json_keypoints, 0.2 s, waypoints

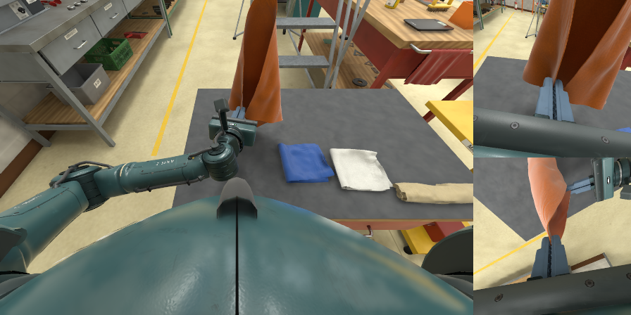R 560 -54 1212, 6 25 -97, -94 33 3, 2. L 501 -10 966, 96 -20 -19, -20 -98 -2, 2. Base. Head 0 54. Camera 102 0 1299, 58 0 -81, 0 -100 0
{"right": {"points": [552.9, -84.9, 1327.6, 570.8, -58.1, 1211.5, 550.2, -50.8, 1212.1]}, "left": {"points": [385.2, 13.9, 989.2, 498.3, -20.7, 966.1, 502.8, 0.9, 966.4]}, "base": [0.0, 0.0, 0.000], "head": [0.001, 0.950]}

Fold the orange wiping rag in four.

{"right": {"points": [552.0, -84.3, 1327.7, 569.4, -57.7, 1211.5, 550.4, -51.5, 1211.8]}, "left": {"points": [400.7, 45.2, 988.9, 506.3, -7.8, 965.7, 513.8, 10.8, 966.1]}, "base": [0.0, -0.2, 0.000], "head": [0.010, 0.943]}
